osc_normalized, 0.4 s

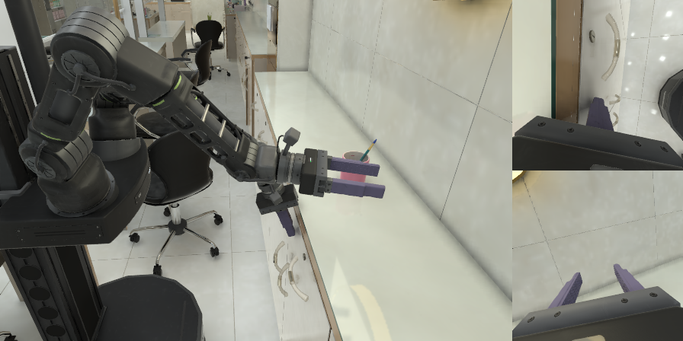R 707 -337 424, 96 -26 -6, -26 -97 0, 71. L 599 -100 110, 36 -6 -93, -92 16 -37, 0. Camera 423 -900 779, 8 87 -50, 100 -9 0

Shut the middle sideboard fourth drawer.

[0.000, 0.000, 0.000, 0.000, 0.000, 0.000, -0.29, 0.023, 0.000, 0.000, 0.000, 0.000, 0.000, 0.99]
